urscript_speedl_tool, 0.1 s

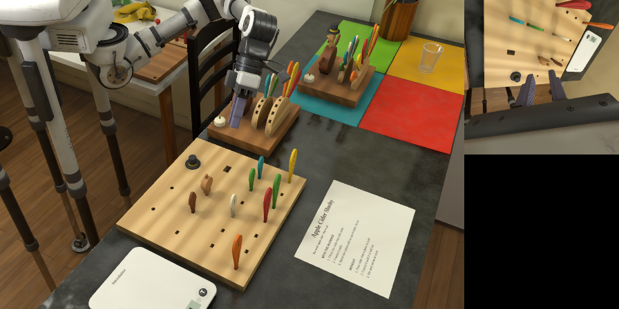R 16 646 809, -25 86 -45, 11 -43 -90, 26. Base. Camera 844, 1 68 73, 100 -2 0

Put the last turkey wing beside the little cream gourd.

speedl(in_tool([-0.099, 0.064, 0.149, -0.12, -0.21, -1.36]), a=5)
rq_move(195)
set_base([0.000, 0.000, 0.00])
